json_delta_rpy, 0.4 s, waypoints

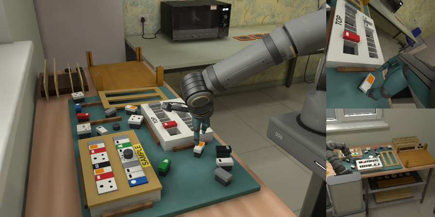R 415 -99 884, 0 0 -100, -72 -70 0, 34, tips 12 7 104, 13 71 106, 5 37 62. Base. Camera 755 488 1321, -32 -83 -46, -93 36 0

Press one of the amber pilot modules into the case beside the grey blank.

{"arm": {"position": {"x": 0.1, "y": 1.5, "z": -2.8}, "rotation": {"roll": 0.0, "pitch": 0.0, "yaw": 1.0}, "thumb": {"thumb_x": -0.1, "thumb_y": 0.0, "thumb_z": 0.0}, "index": {"index_x": 0.0, "index_y": -0.2, "index_z": 0.0}, "middle": {"middle_x": 0.0, "middle_y": 0.2, "middle_z": -0.7}}}
